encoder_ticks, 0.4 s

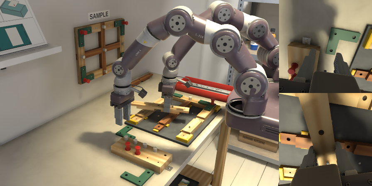R joints -39 43 12 88 -2 37 21, 412 94 65, 1 -2 -100, 34 -94 2, 39. L joints 18 37 21 81 0 41 -18, 491 329 82, -1 0 -100, 0 -100 0, 41. Torso joints 697. Base. Camera -126 1135 647, 51 -76 -40, -83 -56 2
1600,2541,2184,3046,2024,2468,2291,39,2252,2469,2291,2966,2045,2517,1846,41,697,0,0,2048

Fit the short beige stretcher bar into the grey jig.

1484,2591,2173,2982,2040,2485,2574,30,2251,2469,2291,2966,2045,2517,1846,41,697,0,0,2048
